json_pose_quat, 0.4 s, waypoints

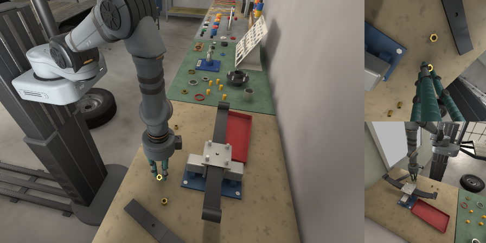R 484 -166 42, -1 -2 -100, -19 -98 2, 26. Base. Camera 633 -539 669, -14 72 -68, 98 21 2
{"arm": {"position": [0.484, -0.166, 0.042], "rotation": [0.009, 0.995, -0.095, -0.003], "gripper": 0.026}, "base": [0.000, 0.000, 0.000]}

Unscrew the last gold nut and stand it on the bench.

{"arm": {"position": [0.477, -0.185, 0.038], "rotation": [0.063, 0.996, -0.057, -0.007], "gripper": 0.018}}
